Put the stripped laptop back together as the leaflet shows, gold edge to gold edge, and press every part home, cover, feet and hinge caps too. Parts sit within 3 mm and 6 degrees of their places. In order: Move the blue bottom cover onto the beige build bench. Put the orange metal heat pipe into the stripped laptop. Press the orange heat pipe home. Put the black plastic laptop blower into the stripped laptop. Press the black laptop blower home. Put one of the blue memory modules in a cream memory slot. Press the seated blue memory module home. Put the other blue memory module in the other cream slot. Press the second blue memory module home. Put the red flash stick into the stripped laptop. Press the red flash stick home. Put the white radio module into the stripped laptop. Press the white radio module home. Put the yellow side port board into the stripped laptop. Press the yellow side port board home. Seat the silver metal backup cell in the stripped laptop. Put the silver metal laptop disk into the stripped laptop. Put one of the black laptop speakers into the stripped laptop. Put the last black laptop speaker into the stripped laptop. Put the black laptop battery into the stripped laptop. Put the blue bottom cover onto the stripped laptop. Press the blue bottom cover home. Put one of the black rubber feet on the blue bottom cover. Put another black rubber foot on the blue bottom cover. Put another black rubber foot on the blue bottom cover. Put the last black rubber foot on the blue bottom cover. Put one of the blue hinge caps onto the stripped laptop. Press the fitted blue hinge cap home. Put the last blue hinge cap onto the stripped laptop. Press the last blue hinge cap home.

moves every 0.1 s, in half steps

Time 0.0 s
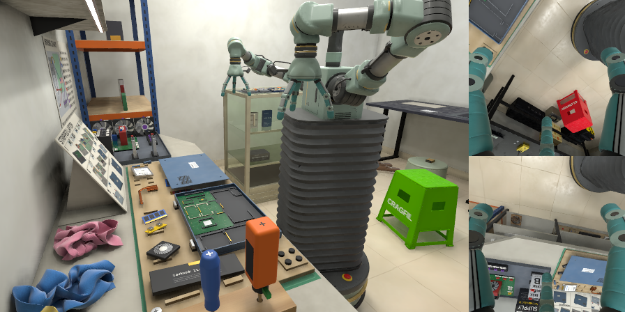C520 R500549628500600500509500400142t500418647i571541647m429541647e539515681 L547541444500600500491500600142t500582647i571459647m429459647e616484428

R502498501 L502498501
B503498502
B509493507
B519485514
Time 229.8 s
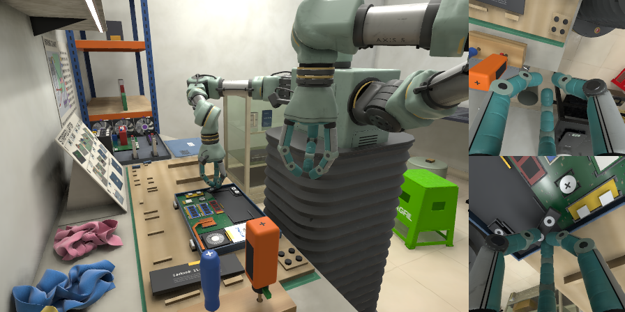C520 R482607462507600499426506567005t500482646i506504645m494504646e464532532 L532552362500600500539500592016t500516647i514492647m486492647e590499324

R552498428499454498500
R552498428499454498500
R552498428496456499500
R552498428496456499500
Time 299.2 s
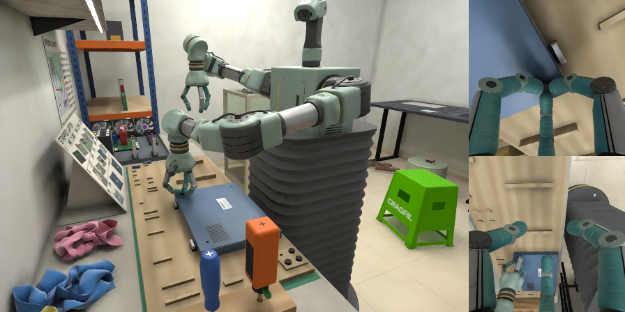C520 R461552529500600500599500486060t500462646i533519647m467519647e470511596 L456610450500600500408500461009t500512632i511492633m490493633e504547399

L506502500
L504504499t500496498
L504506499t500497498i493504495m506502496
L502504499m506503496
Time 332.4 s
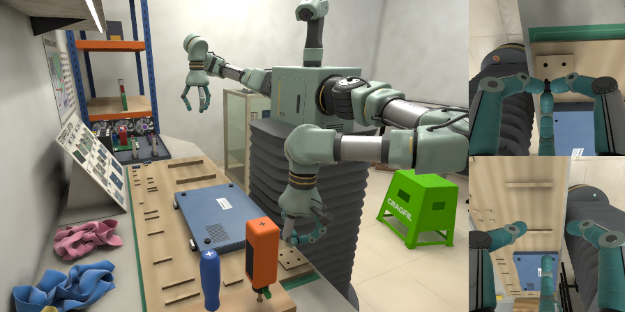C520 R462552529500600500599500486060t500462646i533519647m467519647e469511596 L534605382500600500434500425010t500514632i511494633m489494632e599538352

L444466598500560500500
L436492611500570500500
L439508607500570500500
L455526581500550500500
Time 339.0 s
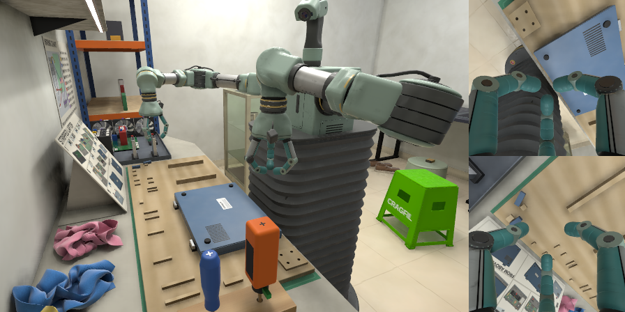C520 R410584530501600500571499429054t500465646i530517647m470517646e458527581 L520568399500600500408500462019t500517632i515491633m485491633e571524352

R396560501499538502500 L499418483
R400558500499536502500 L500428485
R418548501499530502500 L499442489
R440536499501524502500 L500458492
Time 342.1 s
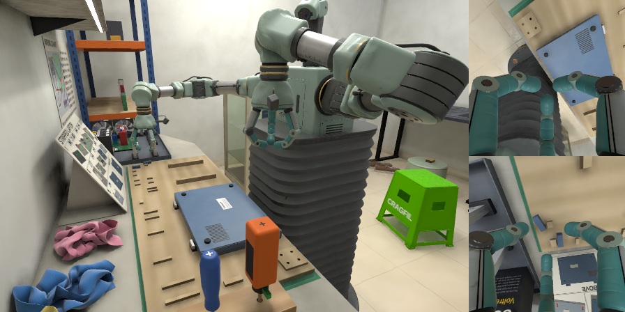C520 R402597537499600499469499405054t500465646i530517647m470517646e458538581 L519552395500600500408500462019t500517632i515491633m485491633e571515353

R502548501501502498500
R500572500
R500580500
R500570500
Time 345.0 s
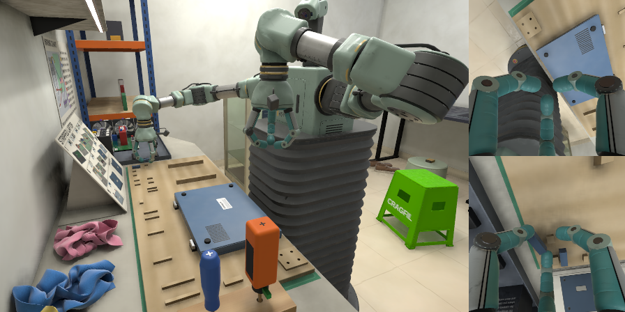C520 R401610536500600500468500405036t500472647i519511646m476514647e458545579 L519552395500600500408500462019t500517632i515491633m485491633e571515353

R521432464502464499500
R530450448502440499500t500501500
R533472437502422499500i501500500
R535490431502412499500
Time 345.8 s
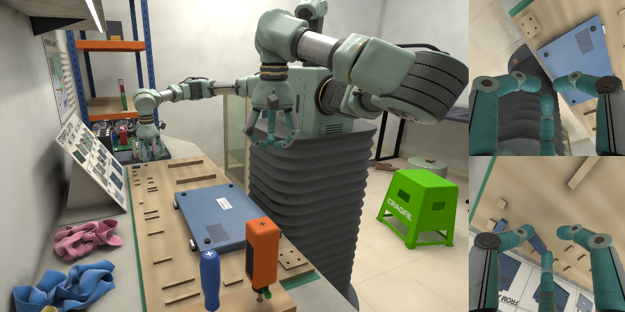C520 R411602516500600503556502417037t500472647i521512646m476514647e454538571 L519552395500600500408500462019t500517632i515491633m485491633e571515353

R537498430502408499500
R535498429501408498500
R535498431501406498500
R535496431502406499500
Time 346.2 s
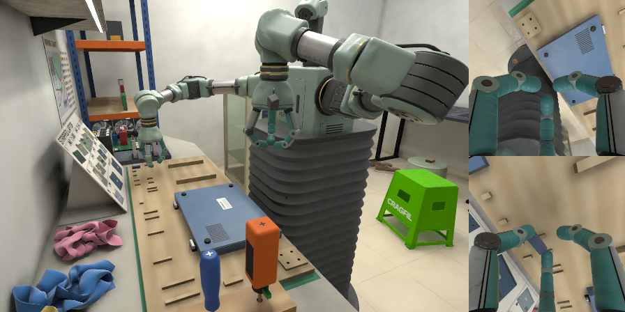C520 R417602503499600504591502459037t500472647i521512646m476514647e452536564 L519553395500600500408500462019t500517632i515491633m485491633e571515353

R537496432502408499500
R537496432502408499500
R537498432502408499500
R537498432502406499500
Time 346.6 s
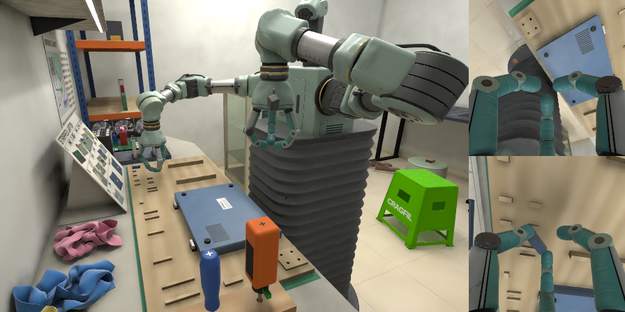C520 R422602493498600505600502506037t500472647i521512646m476514647e450533555 L519553395500600500408500462019t500517632i515491633m485491633e571515353

R535498431500408500500
R534498433500408500500
R536498434501408498500
R536498434502406499500
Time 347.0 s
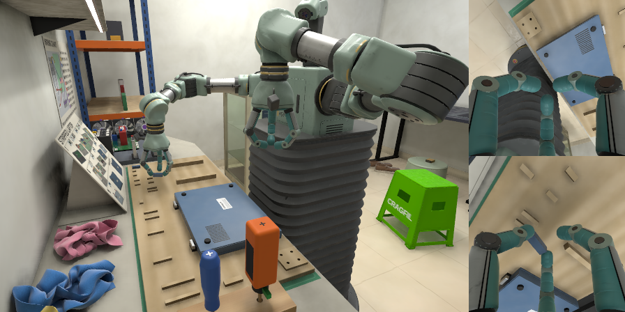C520 R429602479496600504577500563037t500472647i521512646m476514647e449531545 L519553395500600500408500462019t500517632i515491633m485491633e571515353

R535496431502406499500
R535496431502406501500
R534496433502408499500
R534498433502408499500
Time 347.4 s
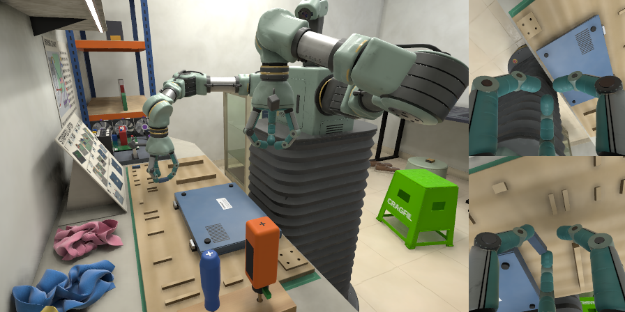C520 R434602468495600503538499592037t500472647i521512646m476514647e449528535 L519553395500600500408500462019t500517632i515491633m485491633e571515353

R536498434502408499500
R536498434500406500500
R536498434501406498500
R534498433501408498500
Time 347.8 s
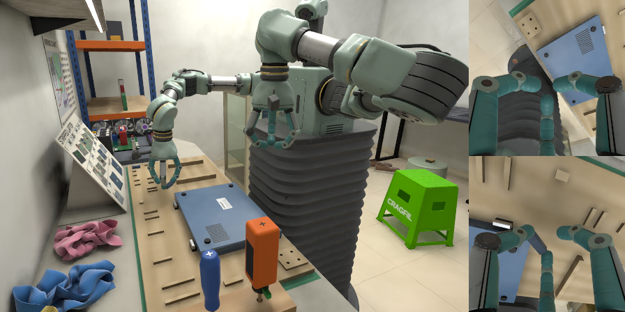C520 R440602455494600501477498597037t500472647i521512646m476514647e451526524 L520553395500600500408500462019t500517632i515491633m485491633e571515353

R534498433502408499500
R534500435502410501500
R532506441502414501500
R524518453500438500500
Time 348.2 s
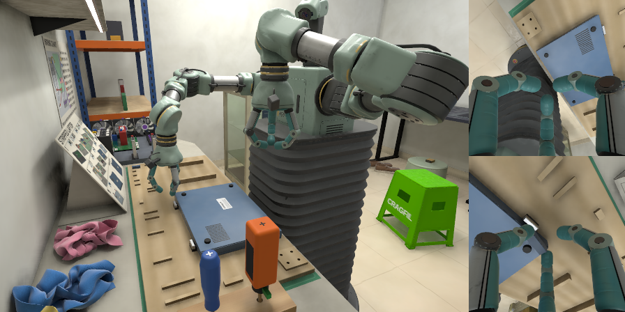C520 R445603445494600500436496576037t500472647i521512646m476514647e454525513 L520553395500600500408500462019t500517632i515491633m485491633e571515353

R517530470500466500500
R510528486
R506516495498496499500
hold
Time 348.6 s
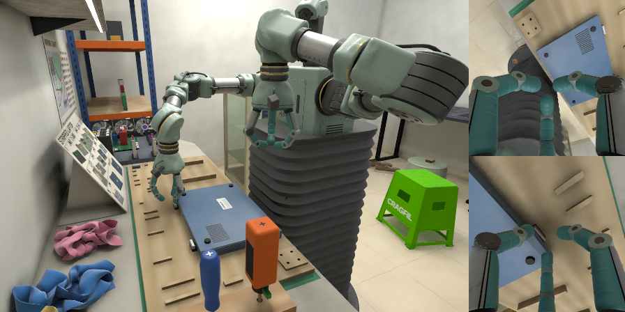C520 R447608440495600499425497566037t500472647i521512646m476514647e455528508 L519553395500600500408500462019t500517632i515491633m485491633e571515353

hold
R501496504500500500500
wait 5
R501498504
hold
hold
R501500502500496500500
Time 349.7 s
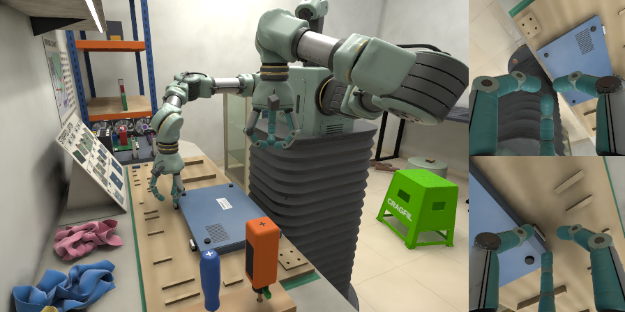C520 R447608440495600499424497565037t500472647i521512646m476514647e455529509 L520553395500600500408500462019t500517632i515491633m485491633e571515353

R502502501500488500500
R502506501498484499500
R502508501498486499500
R502510501
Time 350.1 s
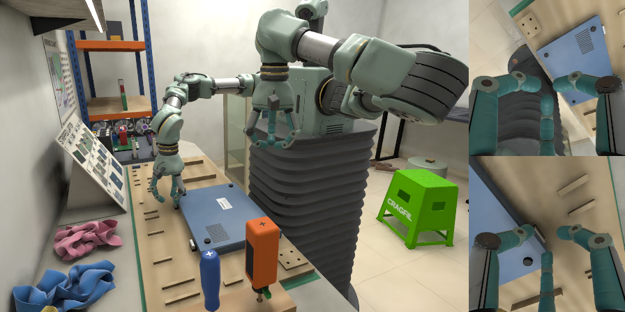C520 R447609440495600498420497560037t500472647i521512646m476514647e455529509 L520553395500600500408500462019t500517632i515491633m485491633e571515353

R501508502
R501506502
R501504502m502499499
R501504502
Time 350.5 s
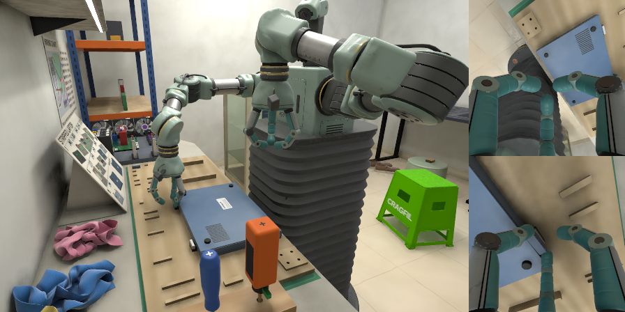C520 R447610440495600498419497559037t500472647i521512646m476514647e455530509 L519553395500600500408500462019t500517632i515491633m485491633e571515353

hold
R501504502m501499500
R501504502
hold
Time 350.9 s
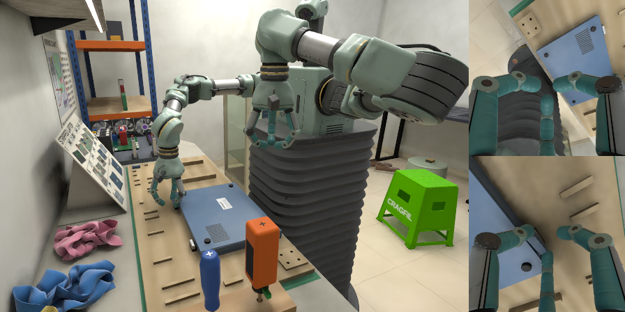C520 R447611440496600498419497559037t500472647i521512646m476515647e455531508 L520553395500600500408500462019t500517632i515491633m485491633e571515353

hold
hold
hold
Rm500499500
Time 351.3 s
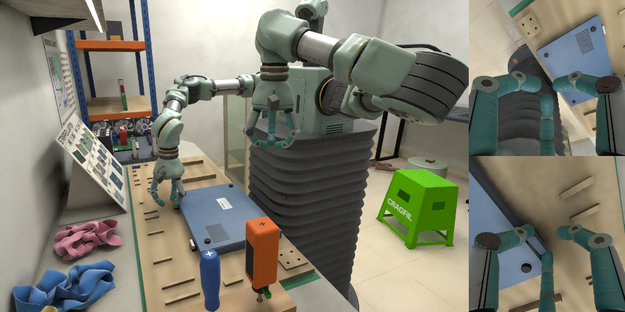C520 R447612440496600498419498559037t500473647i521512646m476515647e455531508 L520553395500600500408500462019t500517632i515491633m485491633e571515353

Rt500499500m501500500
Rt500498500i501501500m499501500
Rt500497500i503502500m497502500
Rt500495500i504502500m496502500
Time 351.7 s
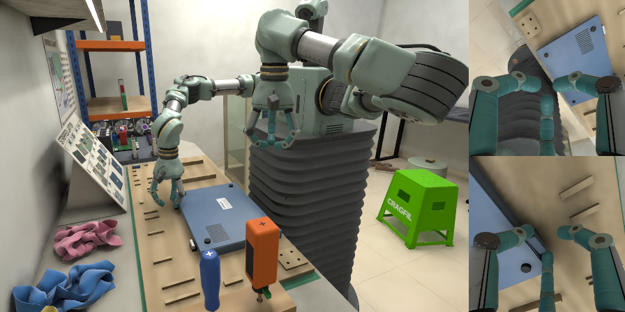C520 R447612440496600498419497559039t500472647i522512646m475516647e455531508 L519553395500600500408500462019t500517632i515491633m485491633e571515353

Rt500495500i504502500
R503498503t500494501m497501500
hold
R505496504t500494501
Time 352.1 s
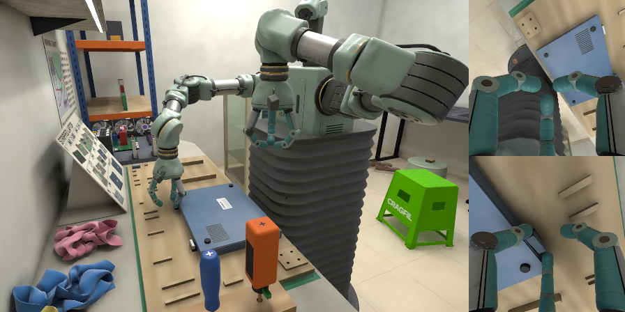C520 R446612440495600498419497559045t500469646i525514646m473517647e455531508 L519553395500600500408500462019t500517632i515491633m485491633e571515353

R506490502t500494501
R506482502t500494501m498500500
R506472502t500494501m499500500
R505472504m501500500
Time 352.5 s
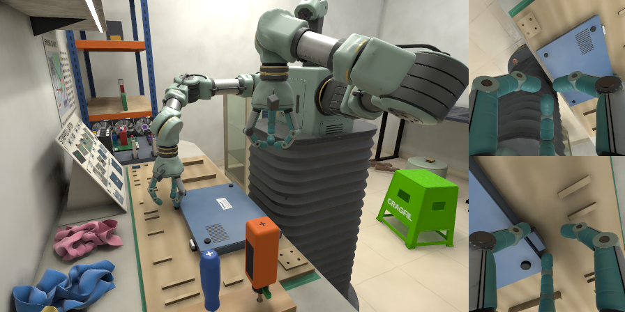C520 R447610440495600498419497559048t500467647i526515646m471517647e455530509 L519553395500600500408500462019t500517632i515491633m485491633e571515353

R505480504m501500500
hold
Rt500502500i502501500
Rt500504499m500499500
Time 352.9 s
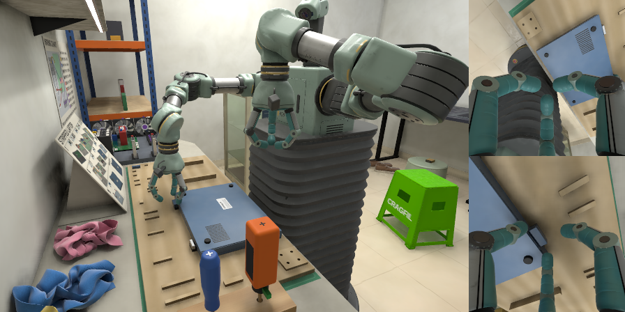C520 R447608440495600498419497559050t500463647i526515646m472517647e455528509 L520552395500600500408500462019t500517632i515491633m485491633e571515353

Rt500504499i502501500
Rt500509499i492496500m507495499
Rt500512500i490494500m511494500
R504496501t500512500i490494500m511494500
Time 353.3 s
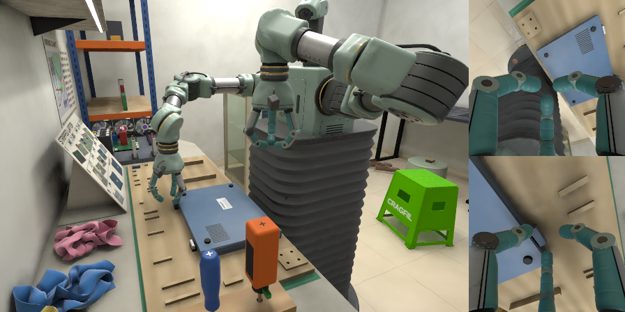C520 R447608440496600498419497559036t500473646i522512647m477513647e455528509 L519553395500600500408500462019t500517632i515491633m485491633e571515353

R506496502501500498500t500512500i490495500m510494500
Rt500504499i494497498m505497498
R506498502501500498500t500514493i481489489m518489489
R506498502501500498500t500502499i498498499m503498499
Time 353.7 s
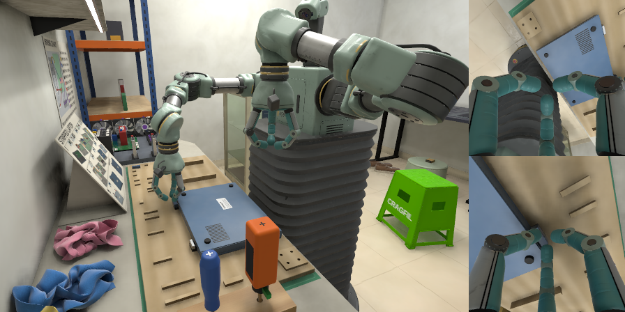C520 R448608440496600498419498559015t500483646i513507645m487508645e455528508 L520553395500600500408500462019t500517632i515491633m485491633e571515353

R506498502t500510496i488493494m512493494
R506498502501500496500t500517491i480489485m520489485
Rt500497502i502502502m498502502
Rt500504498i491496496m509496496
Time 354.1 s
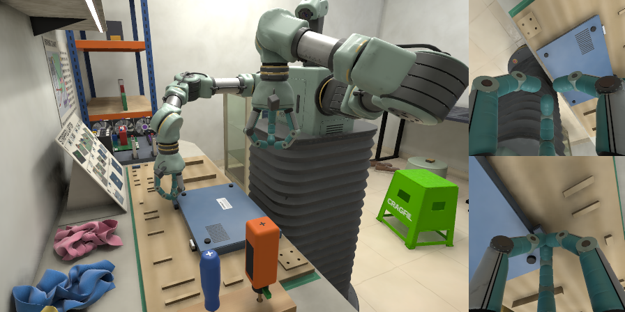C520 R448608440498600499419499559000t500492642i505502642m494502642e456529508 L520553395500600500408500462019t500517632i515491633m485491633e571515353

R501496502501500498500t500495504i507505505m494504505
Rt500501500i497499499m503499499
R501496502501500498500t500496503i506504503m495504503
R501498502
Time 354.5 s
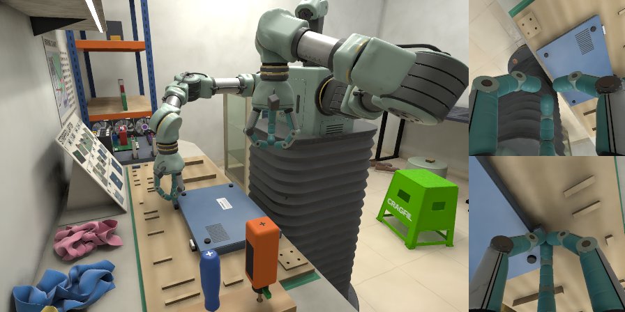C520 R448608440499600500419500559003t500489645i507504644m492504644e456529508 L519553395500600500408500462019t500517632i515491633m485491633e571515353

R501502502
R501504502t500499500
R501504502
R501504502
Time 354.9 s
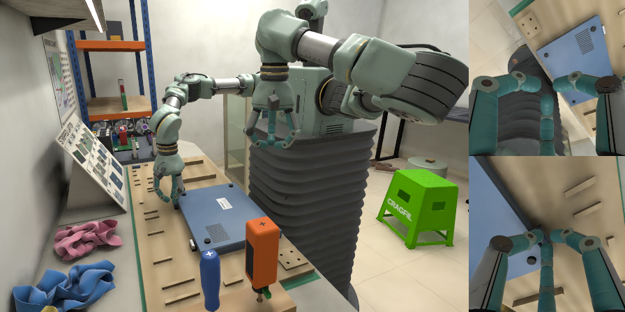C520 R448608439500600500419500559012t500486647i512507647m488507647e456529507 L519553395500600500408500462019t500517632i515491633m485491633e571515353

R503504503
R503506503
R501506502
R501506504
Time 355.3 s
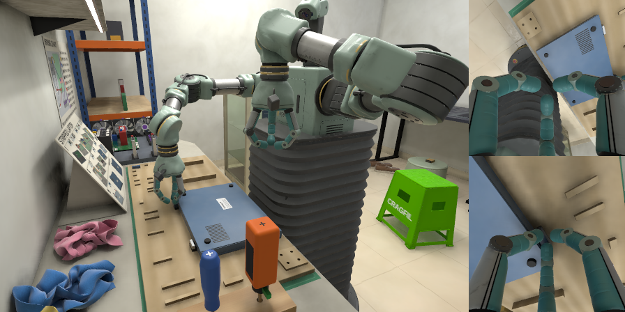C520 R449609439500600500419500559012t500486646i512507647m488507647e456530507 L520553395500600500408500462019t500517632i515491633m485491633e571515353

R501504504
R501506504
R501508502
R501510502
R501512502
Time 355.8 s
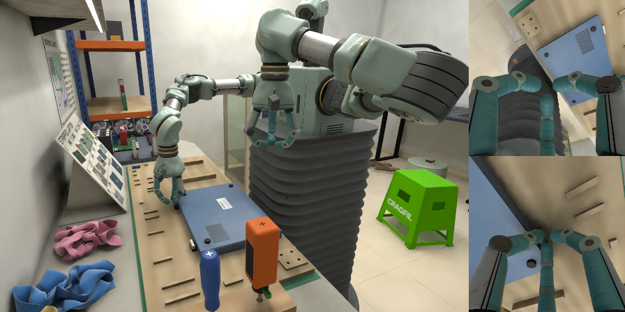C520 R449610439499600500419500559011t500486646i512507647m489507646e456531507 L520552395500600500408500462019t500517632i515491633m485491633e571515353

R501514504m499501501
hold
hold
R498488508t500489501i508505500m490505501
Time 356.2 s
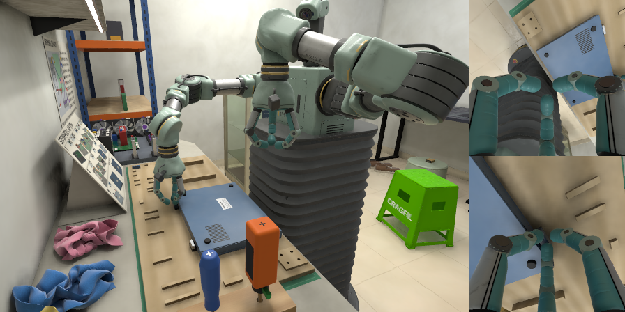C520 R449610439500600499419500559012t500486646i513507647m488507646e456531507 L520552395500600500408500462019t500517632i515491633m485491633e571515353

R491468516500502500500t500478501i515509500m480511501
R472456544500516500500t500472500i517510500m474515500
R455454574500534500500t500486500m487508500
R439468601500548500500t500498500m497502500
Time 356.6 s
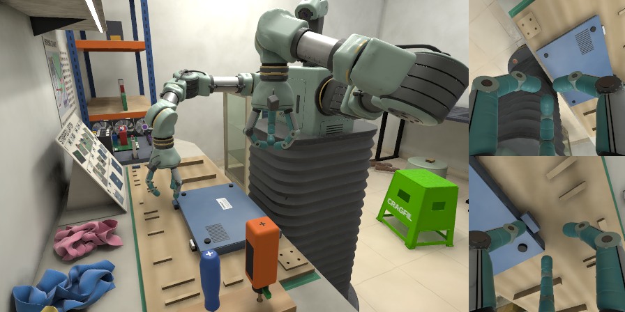C520 R445605445500600500424500565058t500461647i528516647m467519647e454527513 L519553395500600500408500462019t500517632i515491633m485491633e571515353

R432480611500554500500
R427488614500558500500t500503500
R427490614500558500500
R427490614500558500500
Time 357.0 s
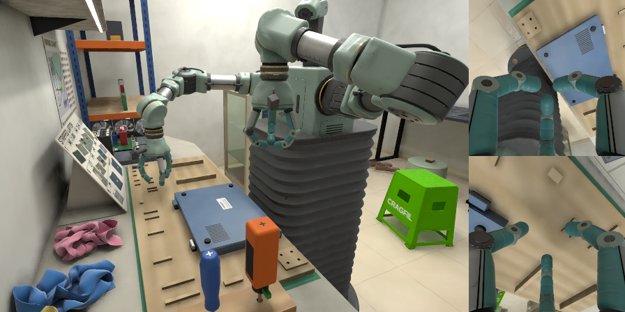C520 R431602466500600500453500588056t500464647i531517647m469518647e450525530 L519553395500600500408500462019t500517632i515491633m485491633e571515353

R429490615500558500500
R429490615500558500500
R427492614500558500500
R427492614502558501500
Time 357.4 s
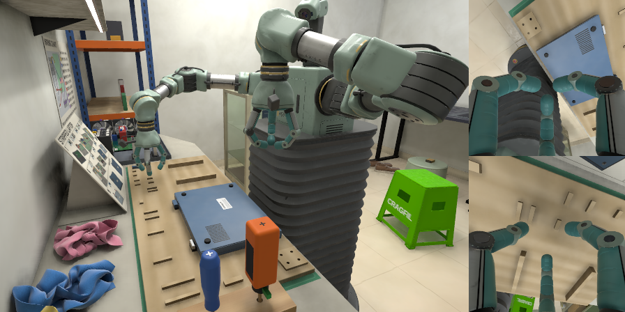C520 R418601486500600500486500599055t500464647i531517647m469518647e449525546 L520552395500600500408500462019t500517632i515491633m485491633e571515353

R427492614502558501500
R427490612500558500500
R427490612500558500500
R429490615500558500500
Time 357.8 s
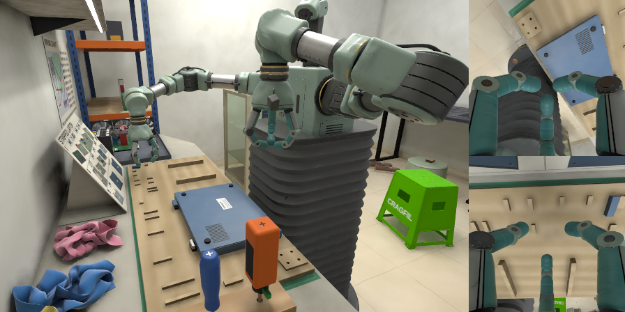C520 R405600505500600500521500598055t500464647i531517647m469518647e450525557 L519552395500600500408500462019t500517632i515491633m485491633e571515353

R429492615500556500500
R430492611502556501500
R434492606502554501500
R446492586502544501500
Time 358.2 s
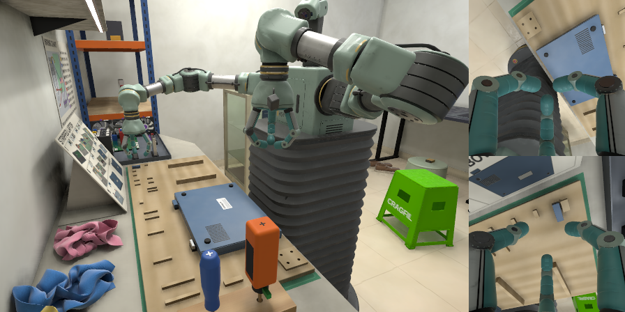C520 R394599522500600500549500587055t500464647i531517647m469518647e451526562 L519552395500600500408500462019t500517632i515491633m485491633e571515353

R459494567500534500500
R478496539500520500500
hold
R501496504
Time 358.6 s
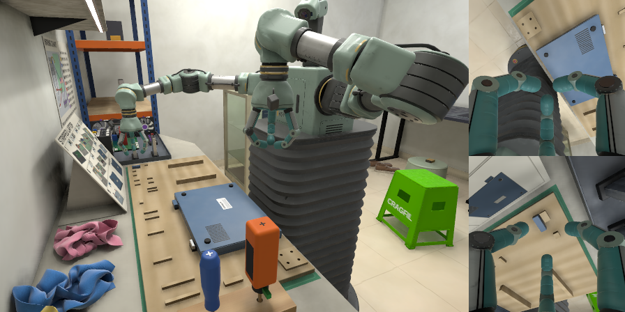C520 R389599530501600500562499579055t500464647i531517647m469518647e451527562 L519552395500600500408500462019t500517632i515491633m485491633e571515353

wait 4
R502496499
hold
R504496499
hold
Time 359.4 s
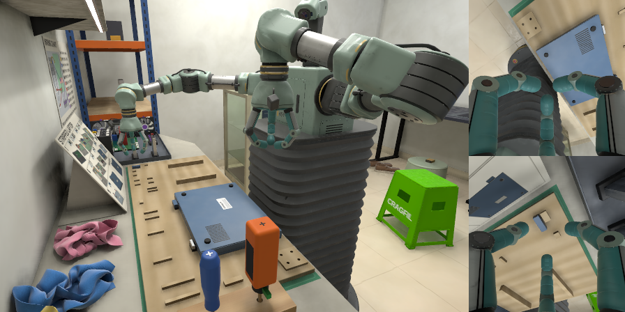C520 R389599530501600500562499579055t500464647i531517647m469518647e451527561 L519552395500600500408500462019t500517632i515491633m485491633e571515353

R504498501
hold
R502502501
R502522501499502502500
R501544502499504502500
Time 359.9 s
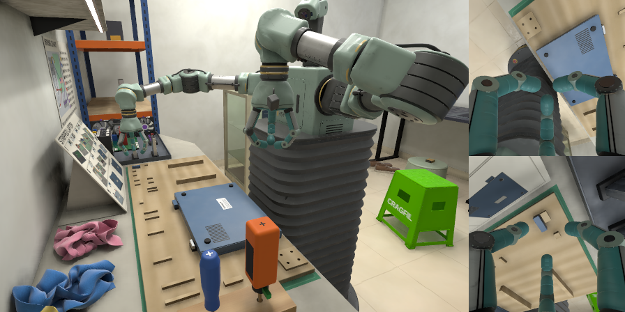C520 R389600530500600500562499579055t500464647i531517647m469518647e451528561 L519552395500600500408500462019t500517632i515491633m485491633e571515353

R501566504499506502500
R501574504499506502500
R501564502
R504546501
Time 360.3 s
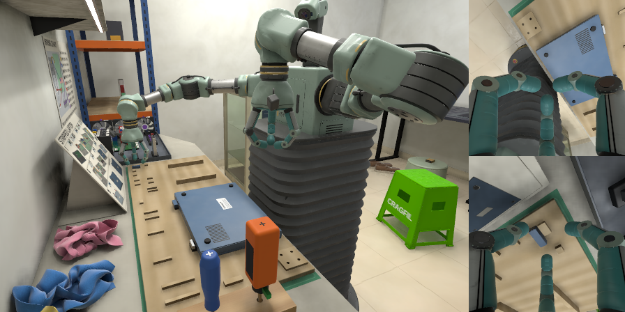C520 R388612530500600500564500577055t500464647i531517647m469518647e451535560 L519552395500600500408500462019t500517632i515491633m485491633e571515353

R504524501
hold
hold
hold
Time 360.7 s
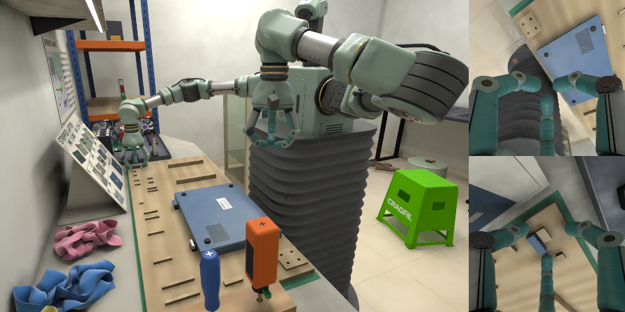C520 R389615530499600500564500577055t500464647i531517647m469518647e451537560 L519552395500600500408500462019t500517632i515491633m485491633e571515353

hold
Rt500506500i495498500m505497500
hold
Rt500506500i495497500
Rt500504500i496497500m505497500
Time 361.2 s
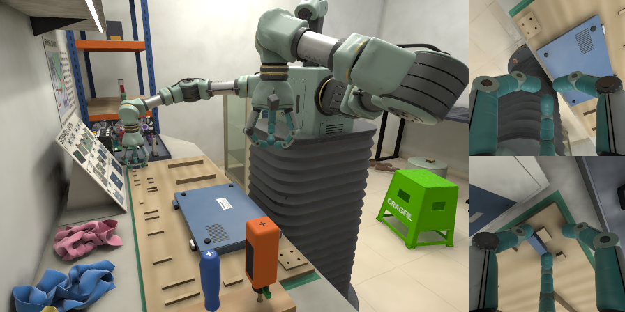C520 R389615530499600500564500577045t500470647i526515647m473516647e451537560 L519552395500600500408500462019t500517632i515491633m485491633e571515353

Rt500503499i496498499m504498499
Rt500507498i492495497m509495497
Rt500510496i489494495m512493495
Rt500509497m510493496
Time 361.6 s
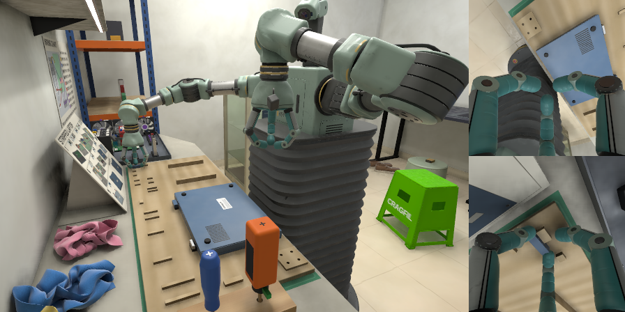C520 R389615530499600500564500577031t500475646i516509643m479516646e451537560 L519552395500600500408500462019t500517632i515491633m485491633e571515353

Ri496497499m507492497
Rt500506498i500500501m504491498
Rt500504499i503502502m502492499
Rt500503499i504503502m501493499
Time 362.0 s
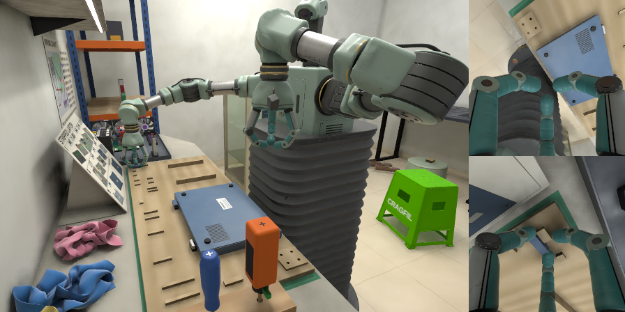C520 R389615530499600500564500577031t500475646i515509643m478515646e451537560 L519552395500600500408500462019t500517632i515491633m485491633e571515353

Rt500502500i505503502m501495499
Rt500500501i507504502m499499500
R502486501
R502464501t500501499m500499500
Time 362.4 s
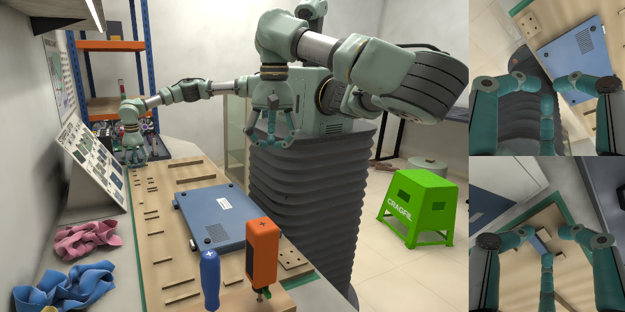C520 R388614530499600500564500577038t500473647i522513646m475515647e451537560 L519552395500600500408500462019t500517632i515491633m485491633e571515353

R509440490500496500500
R522426473500490500500
R541434445500476500500t500504499i497498499m504496498
R557456421500462500500t500507498i493496498m508494497
